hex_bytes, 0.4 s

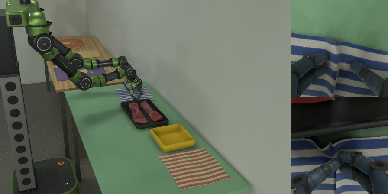R -38 999 2088, 0 100 0, -94 0 -33, 0, tips 0 -6 142, 12 7 144, -12 7 144. L -90 997 2280, -2 100 0, 93 2 36, 36, tips 0 27 145, 12 -27 146, -12 -27 147. Base. Camera 1014, 1 43 90, 100 -3 0

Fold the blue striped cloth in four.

801800804800800800FF48008008008008008008008008008048057FB800800800E858007257BD8008857DA8008977D8800800800
